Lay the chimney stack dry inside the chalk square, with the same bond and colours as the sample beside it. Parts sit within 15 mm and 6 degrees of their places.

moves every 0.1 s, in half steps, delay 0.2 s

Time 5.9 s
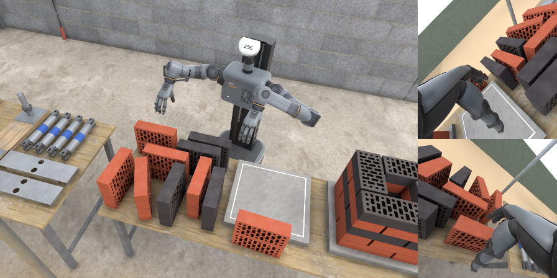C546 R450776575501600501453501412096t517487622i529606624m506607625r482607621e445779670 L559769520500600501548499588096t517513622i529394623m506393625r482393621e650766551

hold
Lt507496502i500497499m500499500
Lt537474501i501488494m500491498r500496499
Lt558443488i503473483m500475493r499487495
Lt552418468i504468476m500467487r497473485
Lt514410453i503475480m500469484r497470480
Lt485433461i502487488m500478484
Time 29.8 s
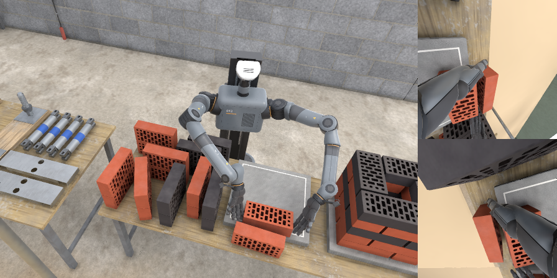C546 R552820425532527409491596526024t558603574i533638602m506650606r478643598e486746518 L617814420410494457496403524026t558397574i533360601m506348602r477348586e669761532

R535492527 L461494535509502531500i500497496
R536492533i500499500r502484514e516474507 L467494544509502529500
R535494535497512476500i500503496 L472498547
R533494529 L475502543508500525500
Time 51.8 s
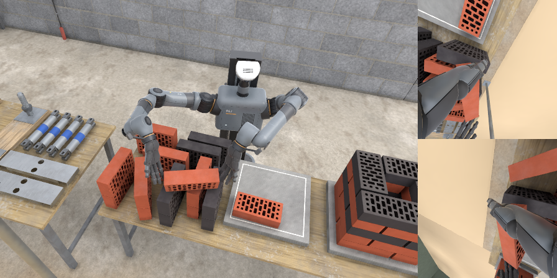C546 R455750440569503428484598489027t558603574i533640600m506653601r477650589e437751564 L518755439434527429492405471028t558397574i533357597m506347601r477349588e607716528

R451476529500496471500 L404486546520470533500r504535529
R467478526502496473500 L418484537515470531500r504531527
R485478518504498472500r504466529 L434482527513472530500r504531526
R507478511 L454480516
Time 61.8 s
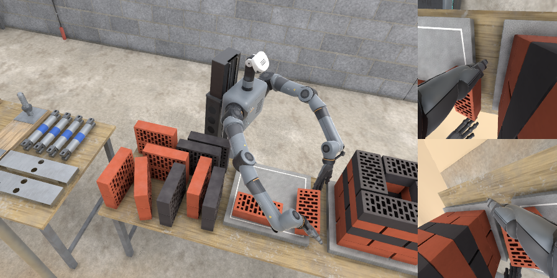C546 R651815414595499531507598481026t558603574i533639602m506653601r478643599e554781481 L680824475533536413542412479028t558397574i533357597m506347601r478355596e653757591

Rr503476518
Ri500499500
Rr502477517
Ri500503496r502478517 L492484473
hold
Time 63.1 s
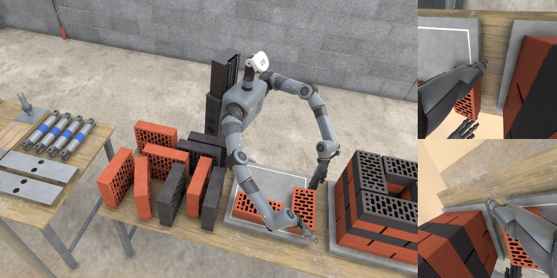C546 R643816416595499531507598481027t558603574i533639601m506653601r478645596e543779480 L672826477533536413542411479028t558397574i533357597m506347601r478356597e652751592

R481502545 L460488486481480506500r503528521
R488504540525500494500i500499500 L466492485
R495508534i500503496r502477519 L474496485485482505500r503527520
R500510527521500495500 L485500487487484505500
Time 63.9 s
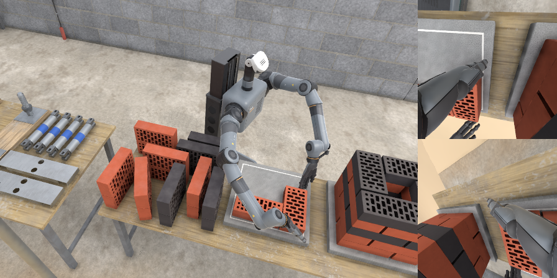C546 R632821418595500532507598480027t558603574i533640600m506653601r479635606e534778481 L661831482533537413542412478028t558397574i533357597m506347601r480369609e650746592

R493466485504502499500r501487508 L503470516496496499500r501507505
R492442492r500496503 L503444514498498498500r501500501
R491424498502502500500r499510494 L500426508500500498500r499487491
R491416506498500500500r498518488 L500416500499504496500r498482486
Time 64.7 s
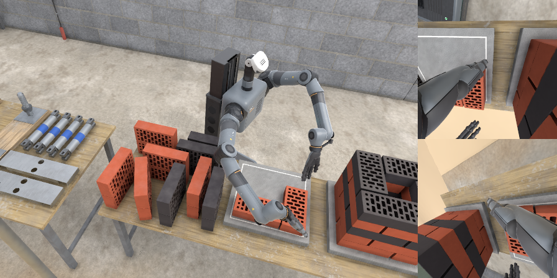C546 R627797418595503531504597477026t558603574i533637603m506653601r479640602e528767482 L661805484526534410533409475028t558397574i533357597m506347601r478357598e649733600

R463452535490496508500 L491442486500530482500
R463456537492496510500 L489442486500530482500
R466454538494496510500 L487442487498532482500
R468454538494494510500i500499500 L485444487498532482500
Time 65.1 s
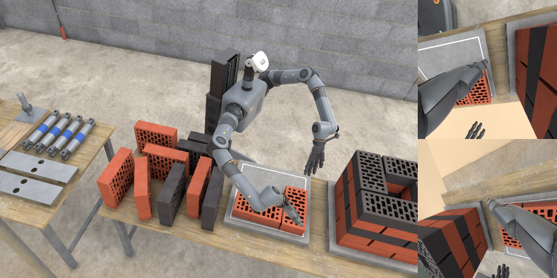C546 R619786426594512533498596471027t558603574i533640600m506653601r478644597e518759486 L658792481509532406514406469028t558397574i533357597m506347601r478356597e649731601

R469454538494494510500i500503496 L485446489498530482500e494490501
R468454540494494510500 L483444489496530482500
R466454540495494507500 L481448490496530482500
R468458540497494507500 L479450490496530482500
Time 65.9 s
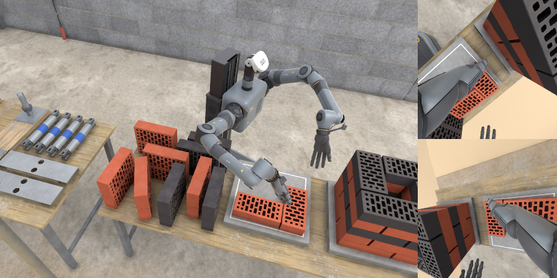C546 R606770442590525537489593465027t558603574i533640600m506653601r478644597e503750497 L649772476476530408478406475028t558397574i533357597m506347601r478356597e648729602

R489498515500498502500 L489494496497512495500
R495500507
R498500502
L500500500500500500500
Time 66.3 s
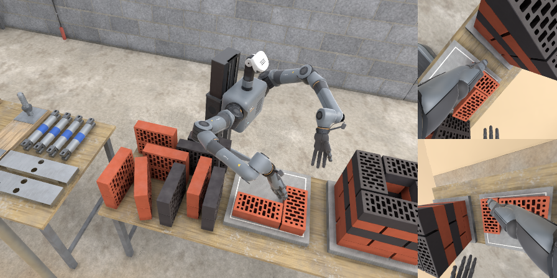C546 R603769445589526538488593465027t558603574i533640601m506653601r478644597e501749499 L646770476469530410471407479028t558397574i533357597m506347601r478356597e648730602

hold
Ri500499500
Ri500503496 B500500499
B498500496
B495500487
B491500476
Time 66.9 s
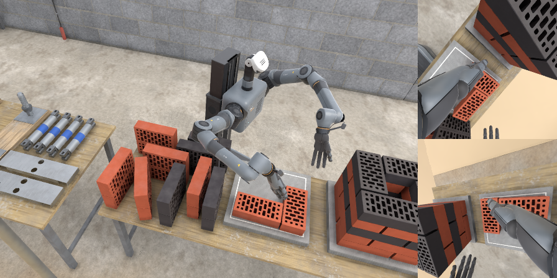C546 R603769445589526539488593465026t558603574i533639602m506653601r478644597e500749499 L646770475469530410471407479028t558397574i533357597m506347601r478356597e648730602

R494498501 B488500465
Ri500499500 L494498499 B484501456
R496498501i500503496 B480501448
R496498501 L496498501 B477501442
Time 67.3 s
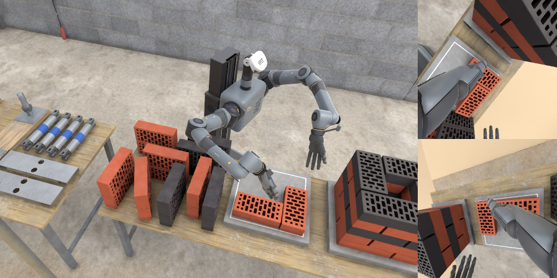C546 R582769445592526530485593466027t558603574i533639601m506653601r478644597e486749508 L628770470460530413469407482028t558397574i533357597m506347601r478356597e643730596

B475501436
B473502429
R498500500 L498498500 B471502424
Ri500499500 L496498501 B470502422
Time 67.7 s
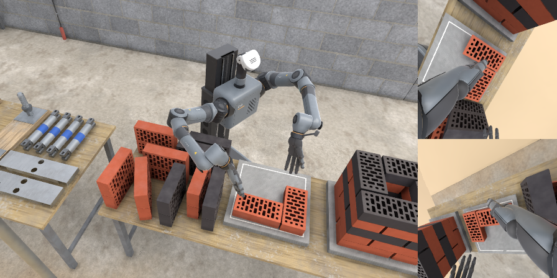C546 R547769448596526514479593469027t558603574i533640600m506653601r478644597e459749531 L597770466446530421467407487028t558397574i533357597m506347601r478356597e629730586

R498498502i500503496 B470502422
Ri500499500 B469503421
Ri501504494 B469503421
B471502425
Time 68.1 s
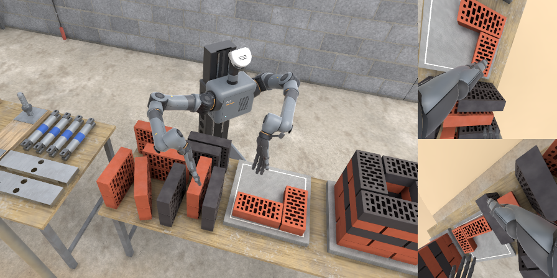C546 R492769466596526488472593476026t558603574i533639601m506653601r478644597e432749565 L545770470427530439465407497028t558397574i533357597m506347601r478356597e611730578

B473502431
R504500499500500502500 B474502435
B476502440
R502498502i500499500 B479502448
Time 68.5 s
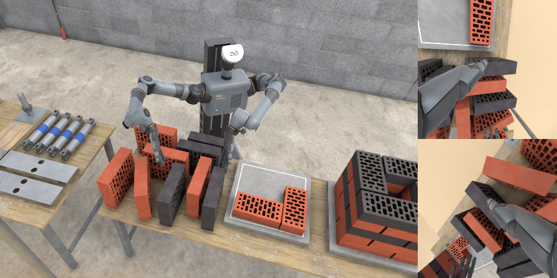C546 R452769492591526467467593483027t558603574i533640600m506653601r478644597e416749601 L504770484415530456465407504028t558397574i533357597m506347601r478356597e593730574

Ri500503496 L502500500 B483501456
R505500497 B486501465
R505500495 L505502497 B490501474
B494501484
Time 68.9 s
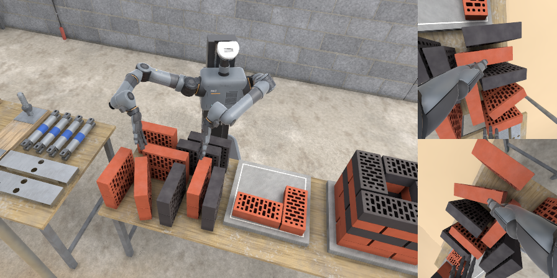C546 R431769513585526455465593487027t558603574i533639601m506653601r478644597e410749626 L481770498410530468466407510028t558397574i533357597m506347601r478356597e581730574

R503500497 L503500497 B498501493
Ri500499500
Ri500503496 L503500497
R500500500i500499500
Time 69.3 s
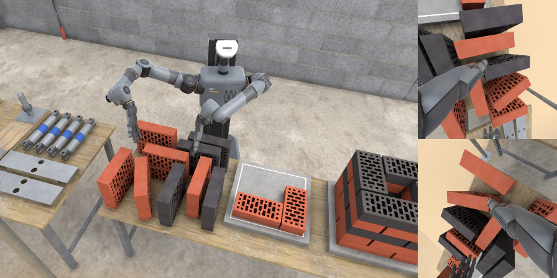C546 R427769517584526452464593488027t558603574i533640600m506653601r478644597e409749631 L477770501409530471466407511028t558397574i533357597m506347601r478356597e579730574

Ri501504494
hold
hold
hold
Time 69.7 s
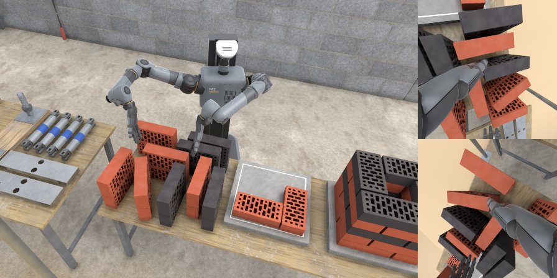C546 R427769517584526452464593488026t558603574i533638602m506653601r478644597e409749631 L477770500409530471466407511028t558397574i533357597m506347601r478356597e579730574

hold
R498508500 L499510496 B500500500
R498520498500502500500i500499500 L500520492500502500500
R497528497i500503496 L500530490
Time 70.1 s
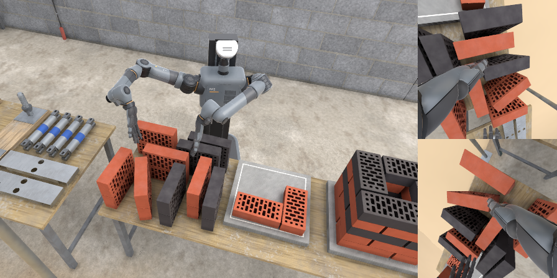C546 R427770517584526452464593489027t558603574i533640600m506653601r478644597e409749631 L477772500409530471466407511028t558397574i533357597m506347601r478356597e579730574

R497532497 L498534492
R498530498 L499532496
R498524500 L500524498
R500514502 L502514500
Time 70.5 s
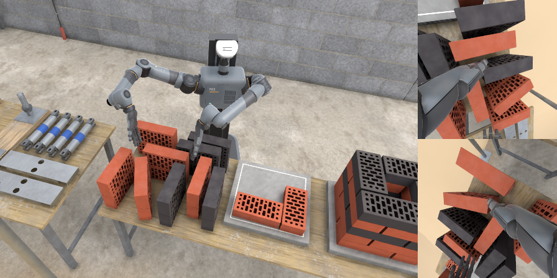C546 R426777516583526451464593489027t558603574i533640600m506653601r478644597e409750632 L476778498409530472466407511028t558397574i533357597m506347601r478356597e579734572

Ri500499500
Ri500503496
Ri500499500
R500500500i501504494 L500502500
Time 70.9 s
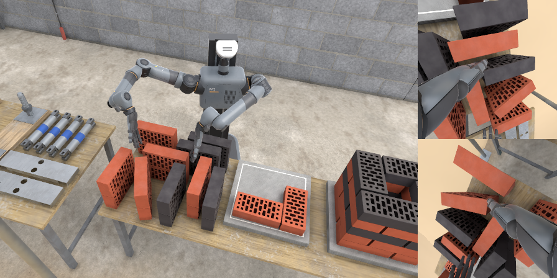C546 R426778516583526451464593489026t558603574i533639602m506653601r478644597e409750632 L477780498409530472466407511028t558397574i533357597m506347601r478356597e579734571

R500510500 L500510500
R500522500 L500522500
R502534500 L502536498
R502544498 L502544498
R502546500 L500546500
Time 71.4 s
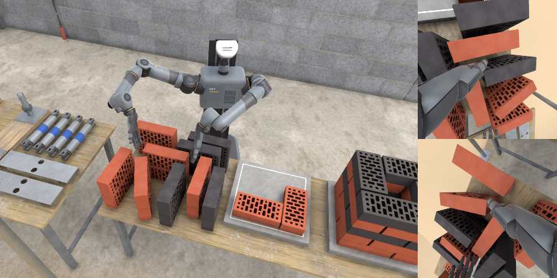C546 R426783516583526451464593489027t558603574i533640600m506653601r478644597e409750632 L477784498409530472466407511028t558397574i533357597m506347601r478356597e579736570

R506540499i500499500 L498540500500500502500
R516526497499500496500i500503496 L490528502501500506500
R527514494498500492500 L483514506504500509500
R537502492500500490500 L477502507505498513500
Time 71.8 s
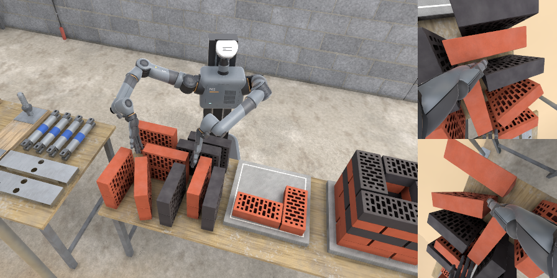C546 R427790516583526451465593489026t558603574i533638602m506653601r478644597e408750632 L476792498408529472467406511028t558397574i533357597m506347601r478356597e580740568

R545494490500500490500m500500499 L473496506505498515500
R549494489499498488500m500499501r500497504 L463494508505498515500
R545496492499498486500i500499500r501492511 L455492510507496515500r501507509
R540494495498500484500i500503496r501488517 L458490514507496515500r501508511
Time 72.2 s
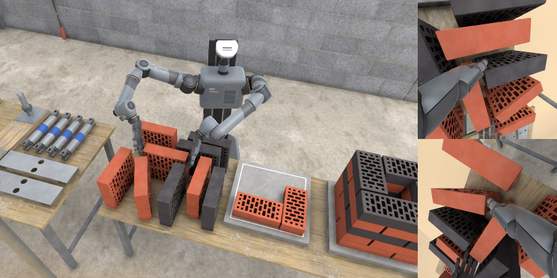C546 R432790514584523451467594488030t558603574i533640600m506660592r477653585e408750631 L473792498407523473474404509029t558397574i533357597m506347601r477348587e579743567

R534492496m500491513r502487519 L465488516r502514519
R533482499m500489515r502483524 L471480517m500504505r502517522
R531474501m500488517r502481526 L475470516i500501501m500507509r502516523
R531468501496500482500i500499500m500486518r503479527 L475464516m500508510r502520526
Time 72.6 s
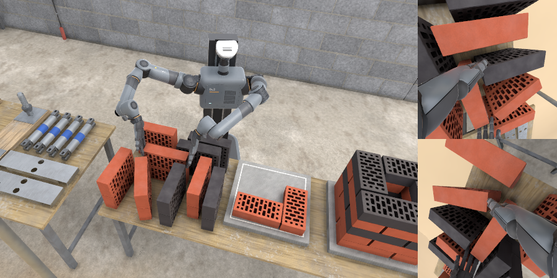C546 R434790514584525451466593488032t558603574i533640600m506663587r477655580e408750631 L470791498407524474472404509032t558397574i533356595m506342594r477344579e577742568

R533464501m500485519r503477528 L477460515m500509512r503521528
R533470499i500503496m500484520r503476529 L477466515506492519500i500501501m500510513r503525531
R534478496m500483520r503474529 Li500501501m500512514
Rm500482521r503473529 Lm500513514r503529533
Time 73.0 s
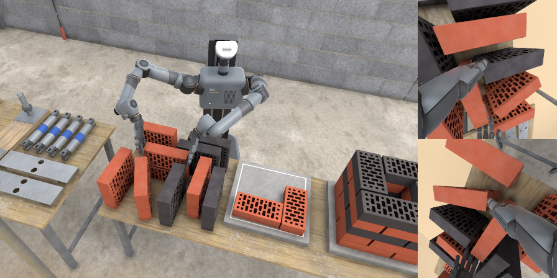C546 R434787515584525451466593489029t558603574i533637603m506661590r477654583e409750632 L470788499407524474472404509032t558397574i533357596m506341593r477344578e577741568

Rm500481522r503471530 Lm500513514r503529533
Rm500479523r503470530 Lm500511513r504532534
Rm500479522r503471530 Lm500513514r504532534
Ri500499500m500479522r503469530 Lm500511512r504534534
